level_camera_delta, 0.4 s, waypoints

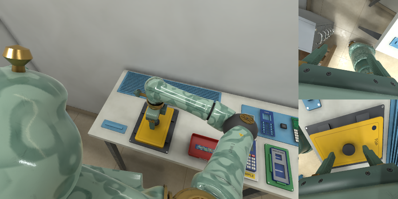R 16 686 387, 0 100 -1, 32 1 95, 77. L -440 619 390, 0 100 0, 99 0 -14, 110. Base. Camera 751, -1 81 59, 100 1 0

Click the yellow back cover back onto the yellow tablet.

R490423468499500500533 L500501500 B500500500
